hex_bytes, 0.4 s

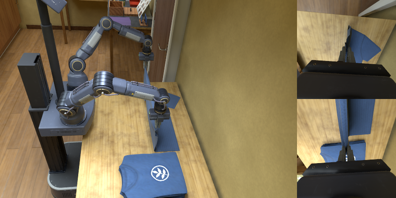R 138 970 893, 0 100 0, 99 0 13, 5. L 60 970 1507, 0 100 0, 99 0 12, 6. Base. Camera 1206, 6 65 76, 100 -9 0

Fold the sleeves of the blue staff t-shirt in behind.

7F892B6E2800800800F147FB9246E3800800800EFE800800800
